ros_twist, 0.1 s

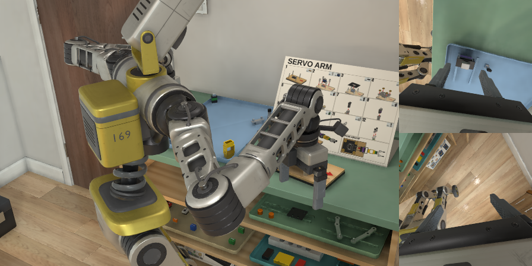R 220 -409 249, 0 0 -100, 0 -100 0, 110. L 240 391 109, 0 0 -100, 85 53 0, 67. Base. Camera -348 -1146 876, 37 81 -46, 89 -44 -6

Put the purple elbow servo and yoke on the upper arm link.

right_twist: {linear: {x: 0.000, y: 0.000, z: 0.000}, angular: {x: 0.00, y: 0.00, z: 0.00}}
right_gripper: {position: 0.110}
left_twist: {linear: {x: -0.003, y: 0.004, z: -0.008}, angular: {x: 0.00, y: 0.00, z: 0.00}}
left_gripper: {position: 0.067}
cmd_vel: {linear: {x: 0.000, y: 0.000}, angular: {z: 0.00}}
